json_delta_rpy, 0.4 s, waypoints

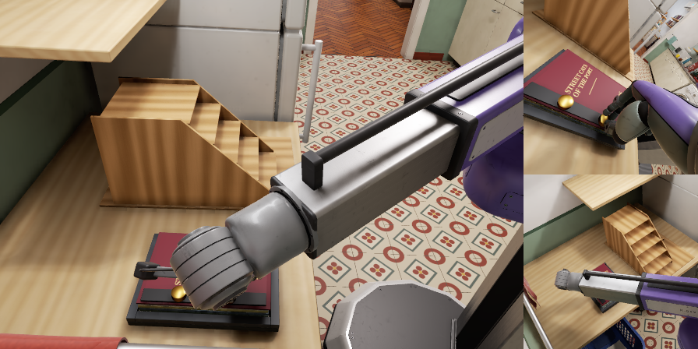R 454 464 67, 0 0 -100, 20 -98 0, 4, tips 11 38 120, 23 57 122, 6 58 122, -8 29 64, -17 30 56. Base. Camera 288 774 576, 29 -73 -62, -92 -40 4

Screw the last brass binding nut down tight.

{"arm": {"position": {"x": 1.0, "y": 0.8, "z": -1.6}, "rotation": {"roll": -0.1, "pitch": 0.0, "yaw": -9.7}, "grip": 0.00, "thumb": {"thumb_x": 5.8, "thumb_y": 8.3, "thumb_z": -3.0}, "index": {"index_x": -0.1, "index_y": -1.7, "index_z": -0.6}, "middle": {"middle_x": 0.0, "middle_y": -2.6, "middle_z": -1.9}, "ring": {"ring_x": -0.3, "ring_y": 0.2, "ring_z": -0.7}, "little": {"little_x": 1.0, "little_y": 0.1, "little_z": 1.3}}}
